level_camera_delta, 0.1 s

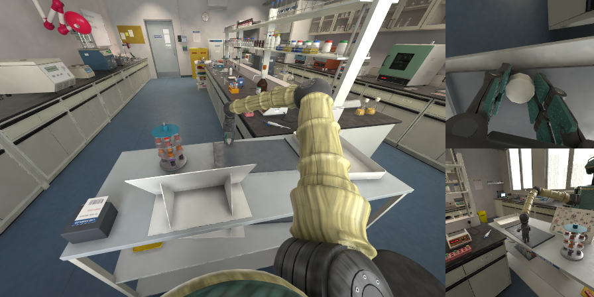R 45 572 888, 0 100 0, 97 0 -24, 37. Base. Head -37 36. Camera 607, 0 59 81, 100 0 0

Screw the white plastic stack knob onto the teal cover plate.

R499496500500500500489 B500500500
